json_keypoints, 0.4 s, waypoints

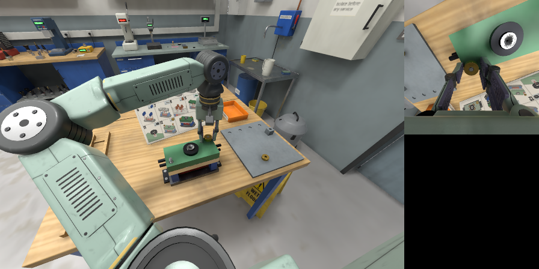R 580 -172 144, 0 0 -100, 36 93 0, 35. Base. Camera 234 -28 496, 69 -24 -68, -33 -94 0
{"arm": {"points": [579.7, -172.7, 264.2, 570.3, -198.1, 144.1, 590.1, -146.5, 144.3]}, "base": [0.0, 0.0, 0.000]}

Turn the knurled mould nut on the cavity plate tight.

{"arm": {"points": [580.7, -174.1, 264.3, 595.5, -196.8, 144.2, 565.8, -150.1, 144.5]}, "base": [-0.1, -0.2, 0.000]}
